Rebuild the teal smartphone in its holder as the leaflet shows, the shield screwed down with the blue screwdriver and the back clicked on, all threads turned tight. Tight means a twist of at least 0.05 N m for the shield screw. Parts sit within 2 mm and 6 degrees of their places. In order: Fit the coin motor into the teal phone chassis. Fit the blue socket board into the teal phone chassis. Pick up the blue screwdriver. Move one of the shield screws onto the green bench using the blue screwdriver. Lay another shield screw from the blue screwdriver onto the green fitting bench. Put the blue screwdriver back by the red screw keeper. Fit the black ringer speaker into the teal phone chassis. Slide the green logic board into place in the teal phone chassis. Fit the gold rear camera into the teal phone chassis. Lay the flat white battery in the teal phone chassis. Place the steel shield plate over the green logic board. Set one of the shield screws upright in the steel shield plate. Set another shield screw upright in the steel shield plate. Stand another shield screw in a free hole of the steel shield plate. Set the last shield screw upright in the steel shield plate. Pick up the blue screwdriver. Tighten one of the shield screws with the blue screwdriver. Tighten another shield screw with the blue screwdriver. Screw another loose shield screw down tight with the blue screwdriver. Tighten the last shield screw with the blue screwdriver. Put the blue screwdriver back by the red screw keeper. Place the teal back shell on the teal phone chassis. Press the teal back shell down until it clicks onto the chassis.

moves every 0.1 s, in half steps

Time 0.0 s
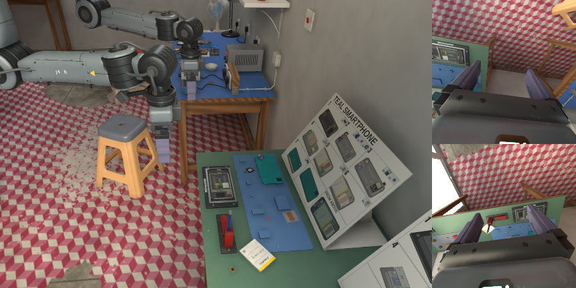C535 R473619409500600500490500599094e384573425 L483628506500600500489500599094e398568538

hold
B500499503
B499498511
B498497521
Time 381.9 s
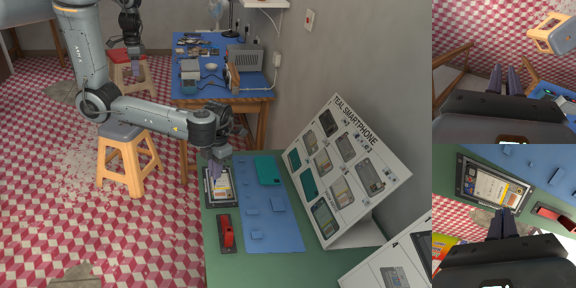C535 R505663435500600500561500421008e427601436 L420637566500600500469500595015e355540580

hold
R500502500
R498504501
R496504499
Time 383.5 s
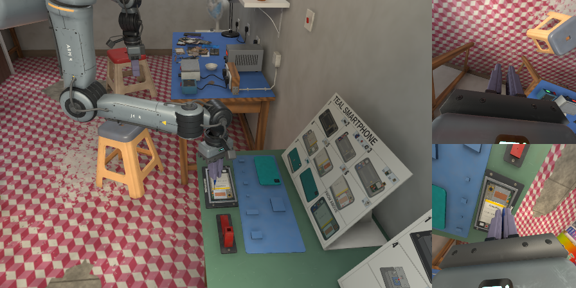C535 R505663435501600500415501447007e417600436 L420637566500600500469500595015e355540580

R496508499501604502500
R494508500501604502500
R494508500501604502500
R496508499501602502500
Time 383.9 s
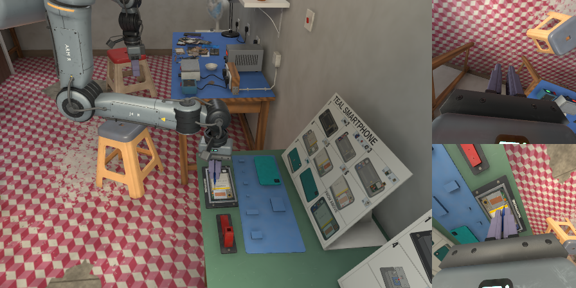C535 R505663435501600500403501523007e415600436 L420637566500600500469500595015e355540580

R496508499501604502500
R496508499501604502500
R496508499501604502500
R496508499501604502500
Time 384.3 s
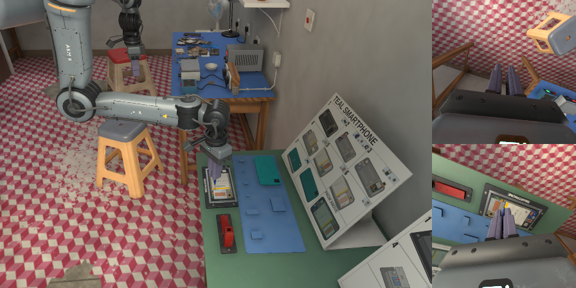C535 R505663435500600500447500585007e415600436 L420637566500600500469500595015e355540580

R496508499498604501500
R496508499498604501500
R496508499501604502500
R496508499501604502500
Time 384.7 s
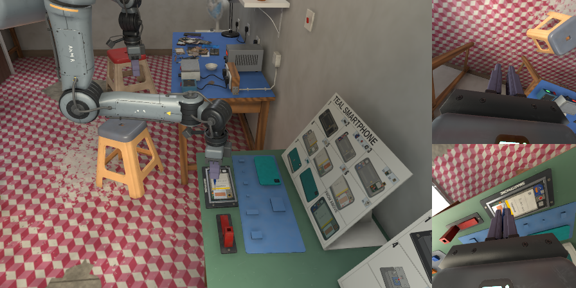C535 R505663435500600500523500597007e416600434 L420637566500600500469500595015e355540580

R496508499500604500500e522502503
R496508499500604500500
R496508499501604502500
R496508499501604502500
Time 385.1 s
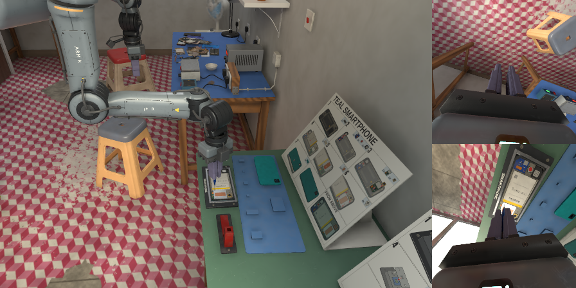C535 R505663435500600500585500553007e421601434 L420637566500600500469500595015e355540580

R496508499498604501500
R497508499498604501500e517500513
R497508499500604500500e507500514
R498504501500604500500e501500508
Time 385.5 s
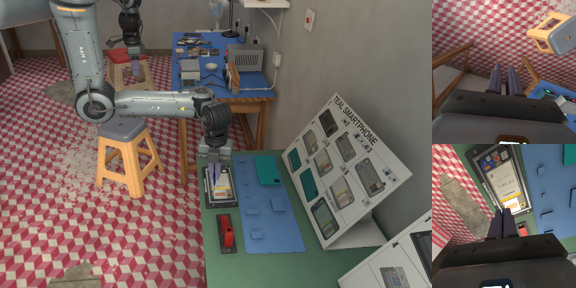C535 R505664435500600500597500476007e425601436 L420637566500600500469500595015e355540580

R498504501500602500500e499500504
R498504501500602500500e500500506
R498504501501604502500e499500504
R498504501501604502500e500500506
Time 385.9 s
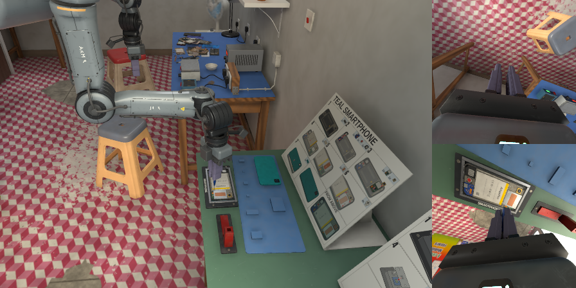C535 R505664434500600500552500415007e425601435 L420637566500600500469500595015e355540580

R496504501500604500500e500500506
R496504501500602500500e497502503
R496504501500588500500
R498504501501572502500e502500506
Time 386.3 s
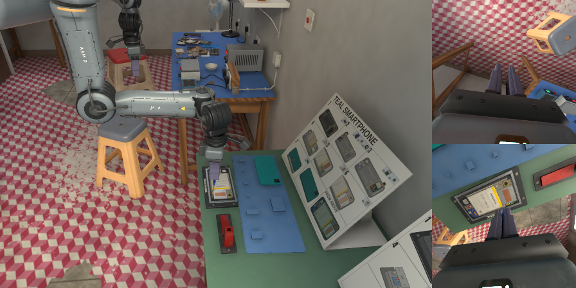C535 R505664435500600500484500401007e426601436 L420637566500600500469500595015e355540580

R498504501501554502500
R496504499500534500500
R496504501500518500500
hold
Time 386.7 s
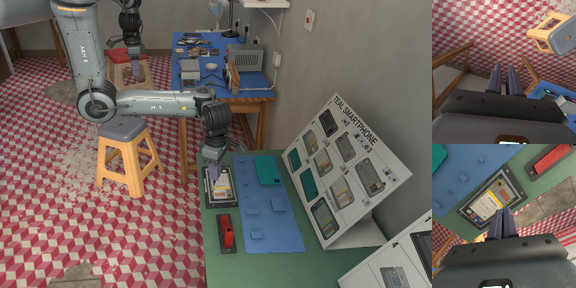C535 R505664434500600500462500407007e426601436 L420637566500600500469500595015e355540580

hold
R501500502
R503496501
R504492501
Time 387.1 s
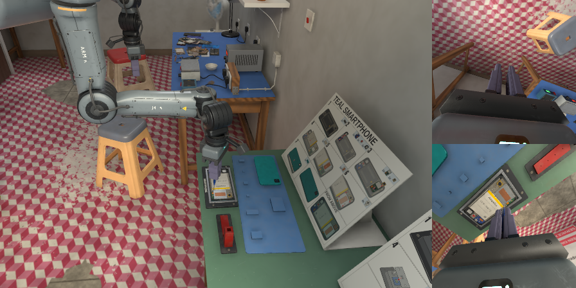C535 R505663435500600500462500407007e427601435 L420637566500600500469500595015e355540580

R502492499500498500500
R500496500500488500500
R500498500500474500500
R500500500500460500500
